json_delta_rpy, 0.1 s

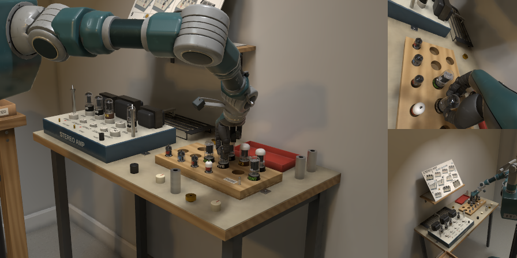R 412 -438 868, 0 -1 -100, 85 52 0, 21, tips 14 29 124, 24 65 125, 6 65 125, -10 40 65, -21 39 58. Base. Camera -825 -877 1361, 87 38 -31, 40 -92 1

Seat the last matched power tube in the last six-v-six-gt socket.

{"arm": {"grip": 0.07, "index": {"index_x": -0.2, "index_y": -1.7, "index_z": -1.0}, "middle": {"middle_x": -0.9, "middle_y": -1.2, "middle_z": -0.2}, "ring": {"ring_x": 0.0, "ring_y": 0.0, "ring_z": -1.3}, "little": {"little_x": 0.1, "little_y": 1.0, "little_z": -1.2}}}
